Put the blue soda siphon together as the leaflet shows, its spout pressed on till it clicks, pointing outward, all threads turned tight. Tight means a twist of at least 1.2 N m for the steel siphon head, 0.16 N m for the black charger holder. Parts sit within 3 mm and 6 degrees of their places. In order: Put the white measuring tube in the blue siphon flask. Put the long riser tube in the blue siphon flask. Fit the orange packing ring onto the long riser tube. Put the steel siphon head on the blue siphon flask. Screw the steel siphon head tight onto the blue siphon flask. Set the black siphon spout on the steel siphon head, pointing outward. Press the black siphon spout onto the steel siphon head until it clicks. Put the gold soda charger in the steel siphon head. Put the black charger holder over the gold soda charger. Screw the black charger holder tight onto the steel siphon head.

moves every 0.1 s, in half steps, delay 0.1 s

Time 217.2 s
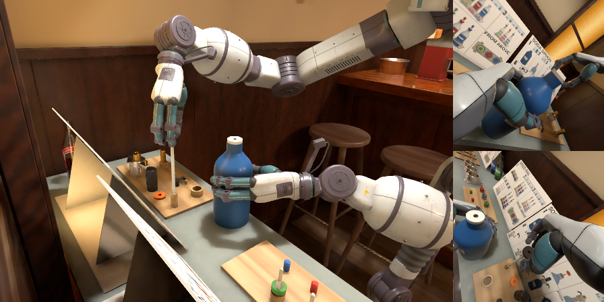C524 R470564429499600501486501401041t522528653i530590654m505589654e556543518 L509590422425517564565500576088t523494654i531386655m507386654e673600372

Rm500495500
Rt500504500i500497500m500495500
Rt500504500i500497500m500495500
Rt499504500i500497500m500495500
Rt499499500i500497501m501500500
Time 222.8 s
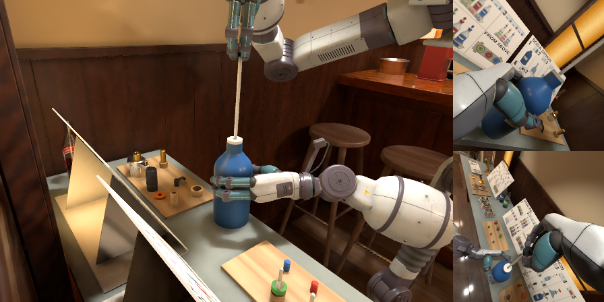C524 R511512420500600499485499401025t521535653i530580655m505580654e551530524 L509590422425517564565500576088t523494654i531386655m507386654e673600372

R496540505499500498500
R497546502499500498500
R498552501
R498560501
R498568501
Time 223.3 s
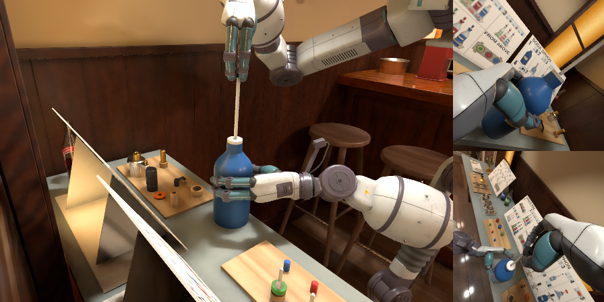C524 R510524421501600498485498401025t521535653i530580655m505580654e557535527 L509590422425517564565500576088t523494654i531386655m507386654e673600371

R500580500
R499588498
R497592499 Lt496463495
R498590501e540536509
R500574500
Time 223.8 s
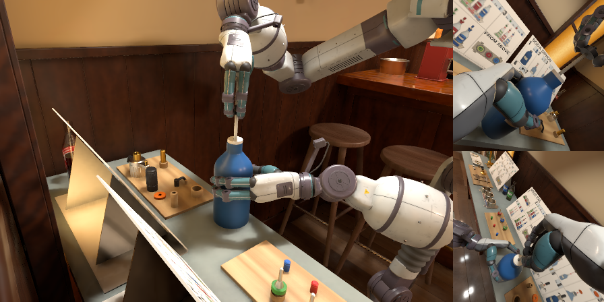C524 R510546421501600498485498401025t521535653i530580655m505580654e566543531 L509590422425517564565500576088t523494653i531386655m507386654e673600371

R500556500
R499536498
R499520498
hold
hold
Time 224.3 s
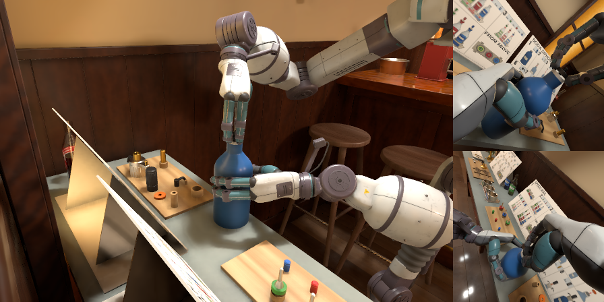C524 R510559421501600498485498401025t521535653i530580655m505580654e571548532 L509590422425517564565500576088t522494653i531387655m507386654e673600372

Rt501517496i500488496
hold
Rt501513497i500491498m501496499
Rt500505499i500498500m500499500
R498498501t501500500i499501500m500501500
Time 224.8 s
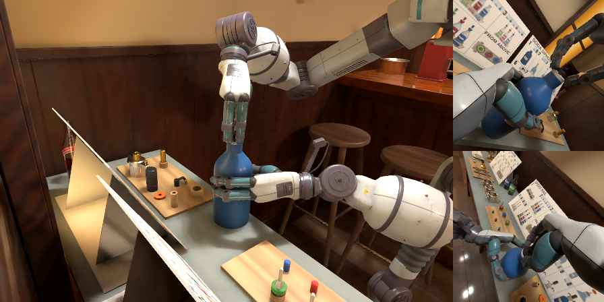C524 R510559421501600498485498401026t521534653i530580654m506580654e571548532 L509590422425517564565500576088t522494653i531387655m507386654e673600372

Ri499501500
R498496501t500499500m500501500
R499490498i500501500m500501500
R499482498t500498500i500503500m500503500
R498468501t500494499i500508499m500508499
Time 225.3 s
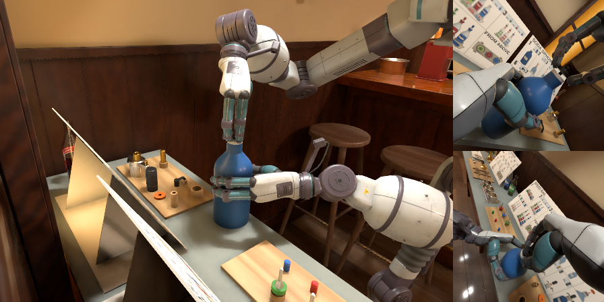C524 R510557421501600498485498401031t521532653i530583655m505582655e571548532 L509590422425517564565500576088t522494653i531387655m507386654e673600372

R498458501t500490500i500510500m500510500
R497460499t500493500i500507500
R499472498
R500486500
hold
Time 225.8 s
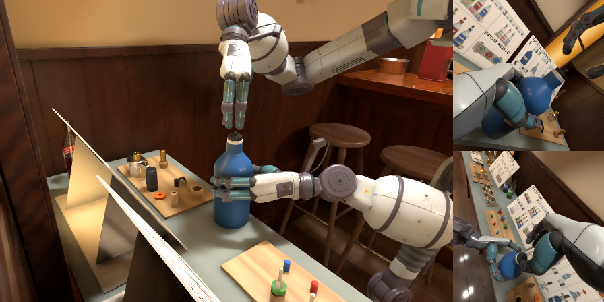C524 R510548421501600498485498401049t521523653i530592655m505592655e567545531 L509590422425517564565500576088t522494653i531387655m507386654e673600372

R498502501
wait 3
Rt500499500i500502500m500499499
Rt500492502i498511502m501488493
Rt500478502i495521502m501473476
Rt500469499i493530498m502465453
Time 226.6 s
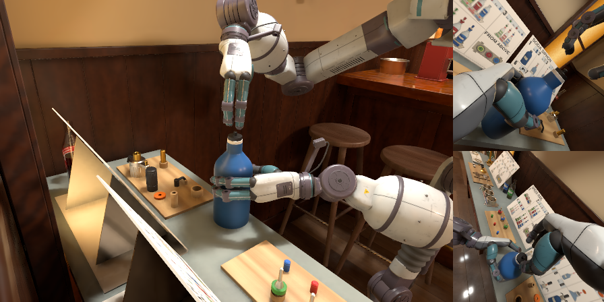C524 R510548421501600498485498401054t521518654i529600656m506585650e567544531 L509590422425517564565500576088t522494653i531387655m507386654e673600372

Rt501473497i494525496m503476448
Rt501483496m502491467
Ri499506498m501499487
Rt500497499m500499496
Rm500499497
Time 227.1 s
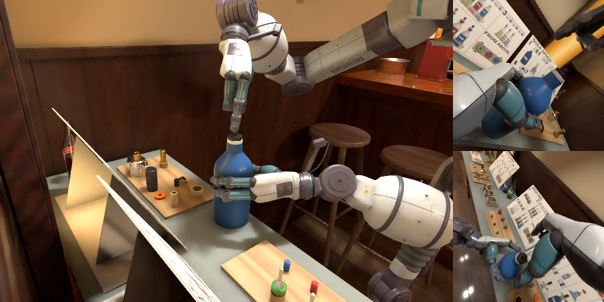C524 R510548421501600498485498401085t522487652i522629653m509555595e567544531 L509590422425517564565500576088t522494653i531387655m507386654e673600372

hold
Rt500505502i500495502
R496494500t500511502i500489502
R492488502t500513502i500486502
R477498508t500513500i500487500
R458518515t500509500i500490500
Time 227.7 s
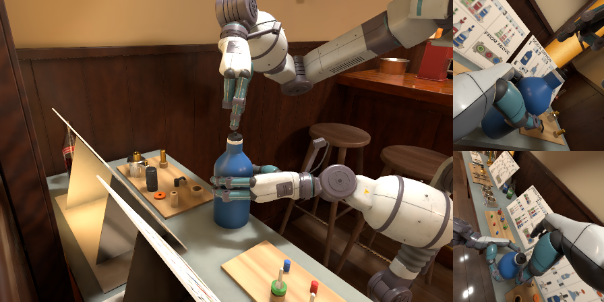C524 R510547421501600498485498401070t522496654i522618655m509554593e566544531 L509590422425517564565500576088t522494653i531387655m507386654e673600372

R439548521t500509500i500490500
R425580527t500509500i500490495
R420598530t500509496i501489489
R420602530501500502500t501509491i502490484
R418602531t502509486i502493487
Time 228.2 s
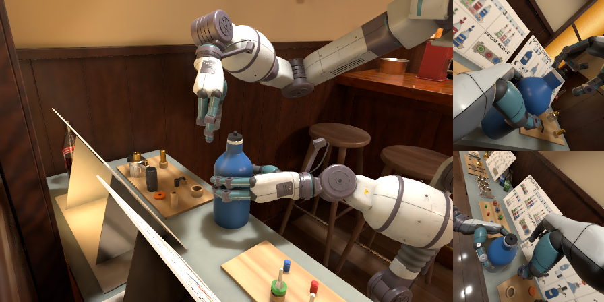C524 R495559426502600497485498401048t522509654i522602652m509554593e567547529 L509590422425517564565500576088t522494653i531387655m507386654e673600372

R418602531t502508485i501497492
R418602531i501498496
R419602528502500503500t500503496i500500499
R422602529t500506499i501494499m500500498
R425598527t500501498i500499500m500501500
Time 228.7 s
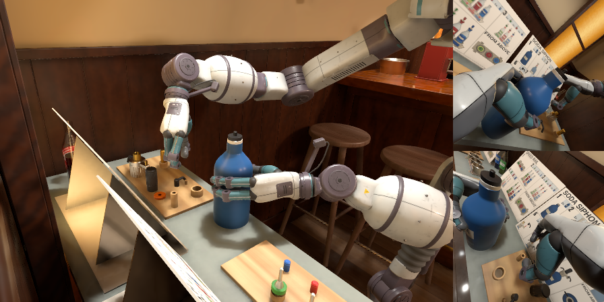C524 R471589435502600498486498401030t524523636i525592635m509554593e564552520 L509590422425517564565500576088t522494653i531387655m507386654e673600372

R440586523504500502500t500502499i500497498m499500500
R454570517t500499498i499502500m500500501
R471550510i500502500
R487530505
R496514500
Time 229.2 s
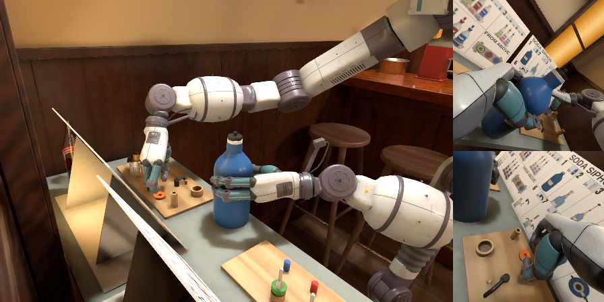C524 R457610441502600499486499401027t524525634i525591635m508554593e559554509 L509590422425517564565500576088t522494653i531387655m507386654e673600372

R498506501
hold
hold
R498506501
R498514501
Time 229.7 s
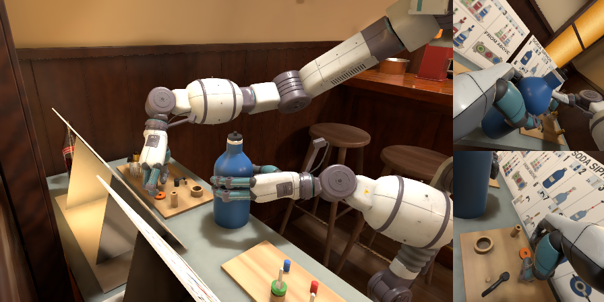C524 R456612441500600499486499401028t524525633i525592635m509554593e559554508 L509590422425517564565500576088t522494653i531387655m507386654e673600372

R500524500501502502500
R500528500
R498528501
R497524499498500501500
R499518498
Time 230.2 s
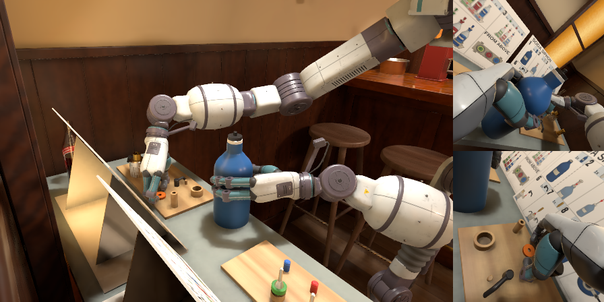C524 R456618441500600500485500401028t524525633i525592635m509554593e560556507 L509590422425517564565500576088t522494653i531387655m507386654e673600372

R500510500
R500510500
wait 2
Rt500502500i499500501
Rt500505500i500496501
hold
Rt500504500
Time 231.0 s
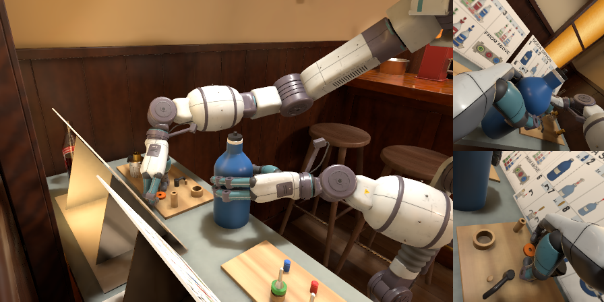C524 R456619441499600499485498401027t524525633i525591634m509554593e560556506 L509590422425517564565500576088t522494653i531386655m507386654e673600372

Rt500503500i500496501
Ri500496501
Rt500502500
Rt500502500i500496501
Rt500503500
Ri500496501
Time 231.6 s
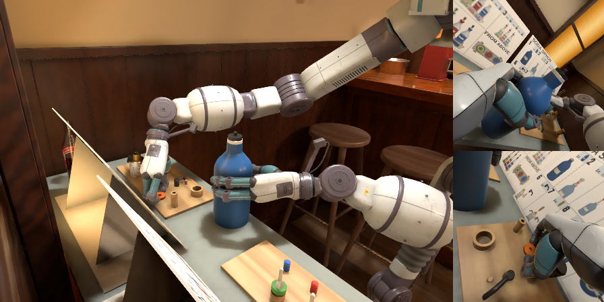C524 R456619441499600499485498401017t524532633i526584634m509554593e560556506 L509590422425517564565500576088t522494653i531387655m507386654e673600372

Rt500499500i500500501 Lt498463496i499525500m499514499
Rt500500499i500499500m500500497
Rm500499496
Rt500502499i500498500
R499508503t500502500m500500496
Rm500500496
Rm500500496
